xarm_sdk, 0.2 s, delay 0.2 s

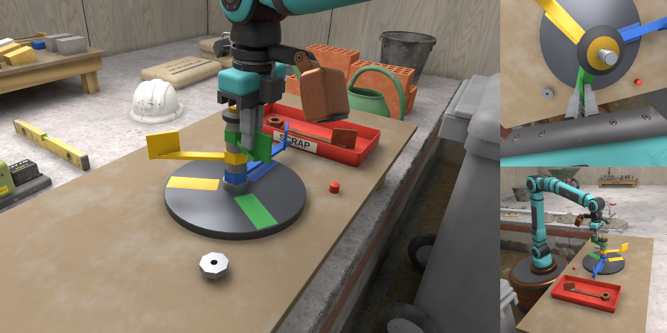R 688 -120 352, 0 0 -100, 2 -100 0, 6. Base. Camera 346 300 618, 55 -67 -50, -76 -65 3
arm.set_servo_cartesian([688.4, -120.1, 351.6, 180.0, 0.1, 1.1])
arm.set_gripper_position(45)
base.move(0.0, 0.0, 0.0)

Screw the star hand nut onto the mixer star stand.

arm.set_servo_cartesian([688.4, -120.3, 352.0, 180.0, 0.2, 1.1])
arm.set_gripper_position(433)
base.move(0.0, -0.1, 0.0)
